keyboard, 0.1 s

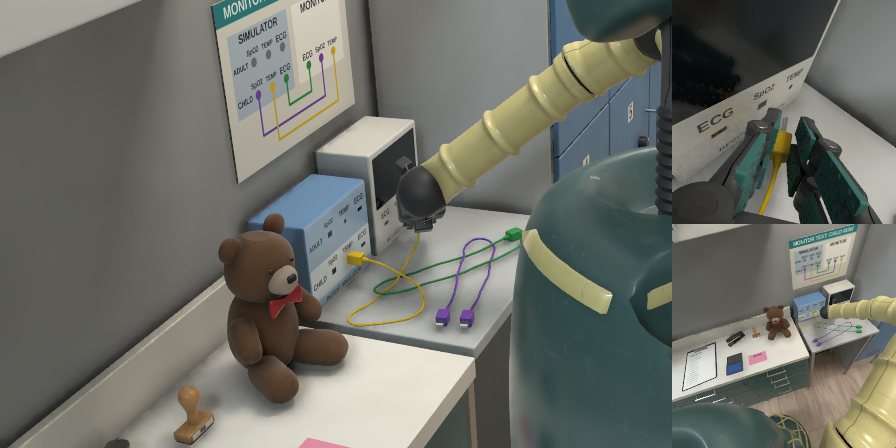R 67 842 1902, -3 54 84, 100 -1 4, 18. Base. Camera 905, -4 41 91, 99 10 0

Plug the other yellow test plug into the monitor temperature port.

> d8 r2 w7 q6 x18
